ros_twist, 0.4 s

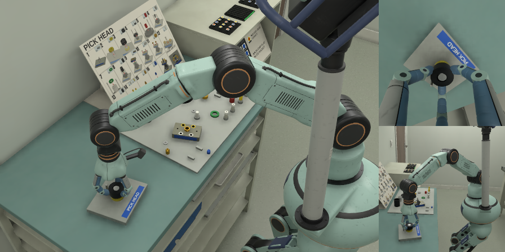R 372 504 57, 0 0 -100, -62 79 0, 38, tips 0 -27 146, 24 13 146, -23 14 146. Base. Camera -285 889 1041, 49 -52 -70, -72 -69 1

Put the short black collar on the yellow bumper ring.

twist: {linear: {x: 0.000, y: 0.000, z: -0.017}, angular: {x: 0.00, y: 0.00, z: 0.00}}
gripper: {position: 0.036}
thumb: {thumb_x: 0.000, thumb_y: -0.041, thumb_z: 0.015}
index: {index_x: 0.052, index_y: 0.033, index_z: 0.027}
middle: {middle_x: -0.050, middle_y: 0.029, middle_z: 0.022}
cmd_vel: {linear: {x: 0.000, y: 0.000}, angular: {z: 0.000}}
